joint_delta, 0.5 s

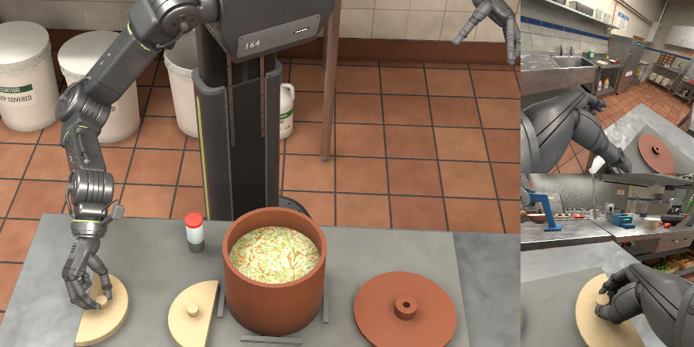R joints -17 42 26 106 24 -55 81, 459 -535 44, 59 21 -78, 34 -94 0, 15, tips 13 25 104, 20 52 106, 5 53 105, -8 34 54, -18 33 49. L joints 92 79 -66 133 67 -66 115, 486 228 366, 45 -65 -61, -81 -59 3, 81, tips 13 10 103, 18 -89 104, 3 -89 105, -11 -90 102, -24 -88 86. Torso joints 770. Base. Camera 1298 -609 1140, -64 31 -70, 44 90 -1

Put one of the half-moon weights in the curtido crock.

R499515519524519467501485t501520493i498488496m499491497r500500496l501500496 L500502500501501501500500 B500500500
